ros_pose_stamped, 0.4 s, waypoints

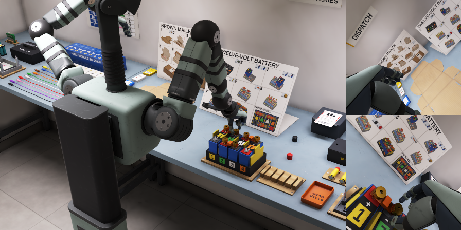R 462 -195 125, 1 0 -100, 99 -11 1, 17, tips 12 18 104, 14 60 105, 6 36 59, -8 35 51. L 435 361 400, 0 0 -100, -100 0 0, 81, tips 13 10 103, 18 -89 104, 3 -89 105, -11 -90 102. Base. Camera -854 -1016 1087, 66 57 -50, 63 -78 -6
right_pose: {position: {x: 0.4624, y: -0.1951, z: 0.1245}, orientation: {x: 0.746, y: 0.666, z: 0.004, w: 0.002}}
right_gripper: {position: 0.0172}
right_thumb: {thumb_x: 0.0115, thumb_y: 0.0182, thumb_z: 0.1045}
right_index: {index_x: 0.0136, index_y: 0.0604, index_z: 0.1054}
right_middle: {middle_x: 0.0057, middle_y: 0.0357, middle_z: 0.0588}
right_ring: {ring_x: -0.0085, ring_y: 0.0350, ring_z: 0.0511}
left_pose: {position: {x: 0.4347, y: 0.3610, z: 0.3999}, orientation: {x: 0.707, y: -0.707, z: 0.000, w: 0.001}}
left_gripper: {position: 0.0806}
left_thumb: {thumb_x: 0.0126, thumb_y: 0.0103, thumb_z: 0.1033}
left_index: {index_x: 0.0177, index_y: -0.0890, index_z: 0.1043}
left_middle: {middle_x: 0.0034, middle_y: -0.0895, middle_z: 0.1053}
left_ring: {ring_x: -0.0105, ring_y: -0.0901, ring_z: 0.1021}
base: {forward: 0.0000, left: 0.0000, turn_left: 0.000}

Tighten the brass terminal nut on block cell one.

right_pose: {position: {x: 0.4614, y: -0.1702, z: 0.1445}, orientation: {x: 0.633, y: 0.774, z: 0.004, w: 0.002}}
right_gripper: {position: 0.0177}
right_thumb: {thumb_x: 0.0121, thumb_y: 0.0180, thumb_z: 0.1048}
right_index: {index_x: 0.0126, index_y: 0.0604, index_z: 0.1054}
right_middle: {middle_x: 0.0048, middle_y: 0.0357, middle_z: 0.0610}
right_ring: {ring_x: -0.0084, ring_y: 0.0340, ring_z: 0.0551}
left_pose: {position: {x: 0.4331, y: 0.3597, z: 0.3999}, orientation: {x: 0.707, y: -0.707, z: 0.000, w: 0.000}}
base: {forward: 0.0001, left: -0.0001, turn_left: -0.001}
